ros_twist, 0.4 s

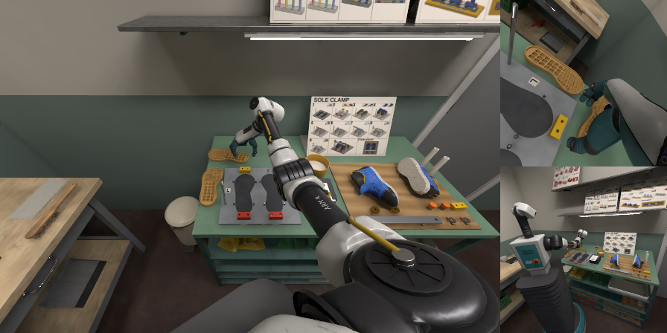R 610 -332 126, 1 1 -100, 50 87 2, 64, tips 15 7 124, 24 86 125, 7 86 125, -10 40 66, -21 39 59. Base. Head -30 45. Camera 67 -46 670, 61 -35 -71, -50 -87 0

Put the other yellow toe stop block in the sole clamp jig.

twist: {linear: {x: -0.097, y: -0.183, z: -0.002}, angular: {x: 0.03, y: 0.06, z: -0.61}}
gripper: {position: 0.064}
thumb: {thumb_x: 0.000, thumb_y: 0.000, thumb_z: 0.000}
index: {index_x: 0.000, index_y: 0.000, index_z: 0.000}
middle: {middle_x: 0.000, middle_y: 0.000, middle_z: 0.000}
ring: {ring_x: 0.000, ring_y: 0.000, ring_z: 0.000}
little: {little_x: 0.000, little_y: 0.000, little_z: 0.000}
cmd_vel: {linear: {x: 0.000, y: 0.000}, angular: {z: 0.000}}
head: {pan: 0.00, tilt: 0.00}
